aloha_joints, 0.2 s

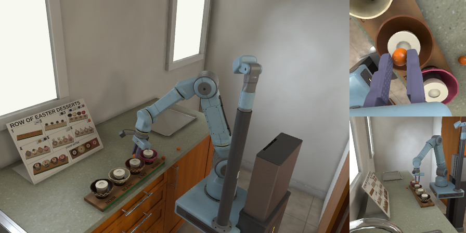R joints -38 15 -11 120 20 42 97, 424 254 124, 8 33 -94, 97 -24 0, 20. Torso joints 511. Base. Camera -422 1034 884, 56 -71 -43, -76 -64 7
[-0.668, 0.260, -0.197, 2.096, 0.354, 0.725, 1.687, 0.28, 0.511, 0.000, 0.000, 0.000]

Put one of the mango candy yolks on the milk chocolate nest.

[-0.652, 0.277, -0.180, 2.114, 0.404, 0.685, 1.655, 0.28, 0.511, 0.000, 0.000, 0.000]
